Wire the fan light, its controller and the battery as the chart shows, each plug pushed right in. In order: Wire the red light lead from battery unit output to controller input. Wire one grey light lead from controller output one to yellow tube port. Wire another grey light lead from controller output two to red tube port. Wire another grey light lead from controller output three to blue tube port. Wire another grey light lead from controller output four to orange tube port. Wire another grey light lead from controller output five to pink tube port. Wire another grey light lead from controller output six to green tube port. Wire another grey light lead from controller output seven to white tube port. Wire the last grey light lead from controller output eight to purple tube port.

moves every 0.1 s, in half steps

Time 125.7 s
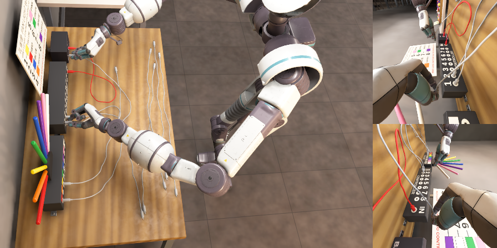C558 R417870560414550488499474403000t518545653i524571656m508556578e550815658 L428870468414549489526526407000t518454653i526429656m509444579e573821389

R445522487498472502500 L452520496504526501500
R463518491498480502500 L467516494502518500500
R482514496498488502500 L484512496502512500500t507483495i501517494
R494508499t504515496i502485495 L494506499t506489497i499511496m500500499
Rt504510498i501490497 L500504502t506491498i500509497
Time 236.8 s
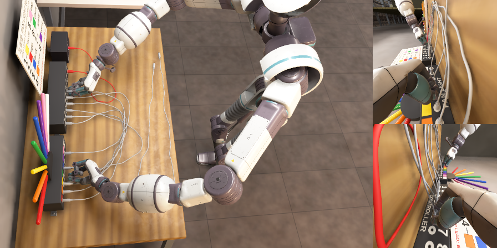C558 R420889522415550482513488402000t519546653i525572655m509556578e534821633 L436890413414550495512512401000t521453653i526437655m509446589e579804377

R494500499t500501500i500499500 L498500500t500502499i499493501m500500501
R496500499t500499500i500501500 L500498500t500508500i498483503m500500504
R498500500 L502494500t501510500i498480502
R498496500500502500500t500500499i500500499 L502492500m500500503
R498490498500508500500t500499500i500501500 L504488499t500503500i499493499
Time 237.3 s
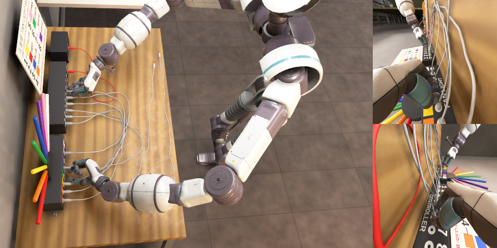C558 R420889522415550483513488402000t519544653i524574655m509556578e534821633 L436889413414550495512512401006t521461653i524422657m509446592e580803376

R503476496500516500500t500496500i499504500 L506486499i500500498
R516460498500526500500i499504500 L508484501500502500500t500501501
R538448505502534500500t501497500i499503500m500500502e500468528 L508484501i500502499
R562448516502538500500t502499500i500501500m500499509e509472538 L508484501
R575452526500538500500i500499500m500499506 L508486501t500499500
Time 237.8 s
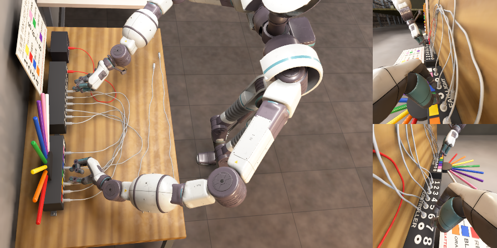C558 R429878525414550507485488402006t520540653i524578655m509555584e534815639 L439884413414550496511512401008t521462653i524422655m509446593e582801374

R584464533500540500500m500497506 L510488501i499501500
R586470538500540500500t501499501m500498505e529514528 L508486501
R587478542500538500500e527518522 L508486501i500501500
R583480543502540500500e524522515 L508486501
R585490545502540500500t501500500m500501502e523528507 L512490502
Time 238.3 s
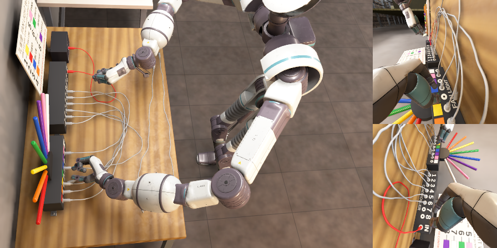C558 R452871537422551537451488413005t521539654i524577655m509552590e542819646 L441881413414550496511512401007t521461653i524423655m509446593e584798372

R585492545502540502500m500501502e522530503 L510486501
R585494547502540502500e520532499 L508486499
R585500547502540500500m500501502e517534494 L510490501
R582500549502540500500e517536490 L512488502
R582504549502542500500e518536488 L512488500498500500500
